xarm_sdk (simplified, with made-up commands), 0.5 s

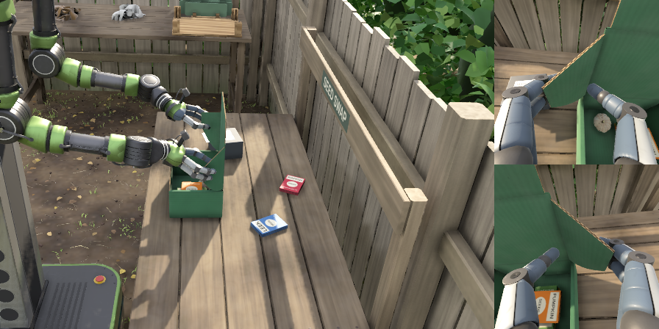R 575 -147 206, 90 0 -43, 1 -100 0, 55, tips 0 -35 146, 12 36 147, -12 38 147. L 576 144 205, 90 -2 -43, -2 -100 0, 37, tips 0 24 143, 12 -29 145, -12 -31 145. Base. Camera 516 -1494 1048, 11 85 -52, 99 -9 6
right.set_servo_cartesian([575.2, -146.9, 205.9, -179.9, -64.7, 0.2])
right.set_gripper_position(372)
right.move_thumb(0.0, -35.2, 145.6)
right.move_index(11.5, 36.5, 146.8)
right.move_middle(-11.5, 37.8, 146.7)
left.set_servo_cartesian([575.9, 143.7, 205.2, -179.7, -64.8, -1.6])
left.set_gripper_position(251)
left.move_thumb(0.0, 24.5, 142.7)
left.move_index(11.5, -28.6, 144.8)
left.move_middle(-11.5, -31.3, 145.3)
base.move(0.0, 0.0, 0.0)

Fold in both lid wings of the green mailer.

right.set_servo_cartesian([542.0, -107.8, 206.3, -179.7, -64.9, 7.6])
right.set_gripper_position(218)
right.move_thumb(0.0, -20.4, 142.5)
right.move_index(11.5, 25.0, 144.8)
right.move_middle(-11.5, 25.8, 145.1)
left.set_servo_cartesian([541.1, 104.4, 204.9, -180.6, -65.0, -8.2])
left.set_gripper_position(275)
left.move_thumb(0.0, 27.4, 144.3)
left.move_index(11.5, -28.2, 145.4)
left.move_middle(-11.5, -31.2, 145.9)
